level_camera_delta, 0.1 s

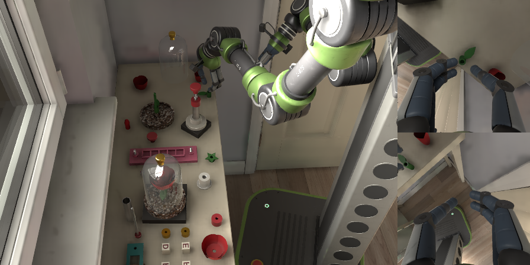R 214 964 1212, -38 90 23, 52 0 85, 22, tips 0 -20 145, 12 19 147, -12 19 147. L 28 998 1140, 0 100 0, -66 0 75, 24, tips 0 21 146, 12 -20 147, -12 -20 147. Base. Camera 1795, 0 74 67, 100 1 0

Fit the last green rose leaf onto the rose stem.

R500500500500500500501t500500500i500500500m500500500 L500518500500500500501t500500500i500500500m500500500 B500500500
